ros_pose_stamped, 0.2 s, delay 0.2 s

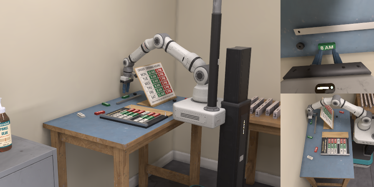R 771 -53 52, 12 2 -99, -13 99 0, 33. Base. Camera -1015 1860 669, 63 -74 -24, -76 -65 0
pose: {position: {x: 0.7708, y: -0.0532, z: 0.0519}, orientation: {x: -0.064, y: 0.996, z: 0.004, w: 0.063}}
gripper: {position: 0.0332}
base: {forward: 0.0000, left: 0.0000, turn_left: 0.000}

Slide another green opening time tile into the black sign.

pose: {position: {x: 0.7704, y: -0.0538, z: 0.0516}, orientation: {x: -0.064, y: 0.996, z: 0.004, w: 0.063}}
gripper: {position: 0.0842}
base: {forward: 0.0002, left: 0.0000, turn_left: 0.000}
